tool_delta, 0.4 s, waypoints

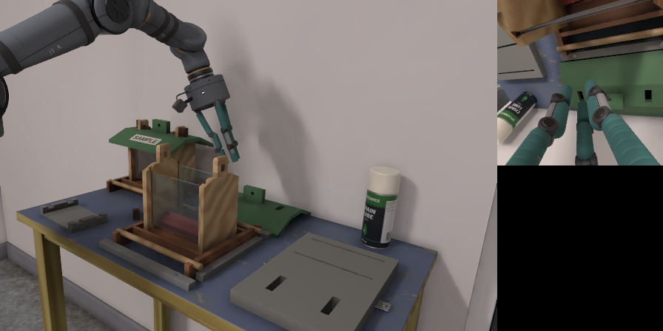R -33 221 912, 39 92 -10, -92 39 8, 22. Base. Camera 385, 1 26 97, 100 -5 0

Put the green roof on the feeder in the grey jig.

R399475573495469507500 B500500500
